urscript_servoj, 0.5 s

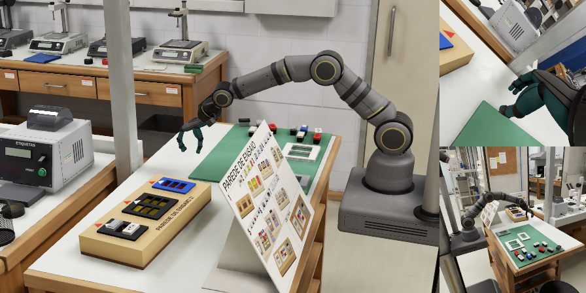R joints -1 41 4 73 -13 29 16, 661 37 95, 0 0 -100, 100 -6 0, 36, tips 13 15 104, 18 64 105, 4 64 105. Torso joints 586. Base. Camera 26 1610 793, 30 -88 -38, -95 -32 0
servoj([-0.0175, 0.7238, 0.0657, 1.2774, -0.2295, 0.5037, 0.2729])
rq_move(140)
set_thumb([0.013, 0.015, 0.104])
set_index([0.018, 0.064, 0.105])
set_middle([0.004, 0.064, 0.105])
set_torso([0.586])
set_base([0.000, 0.000, 0.0000])

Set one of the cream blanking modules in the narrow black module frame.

servoj([0.5300, 0.6951, 0.3393, 1.4048, -0.0679, 0.4478, -0.2574])
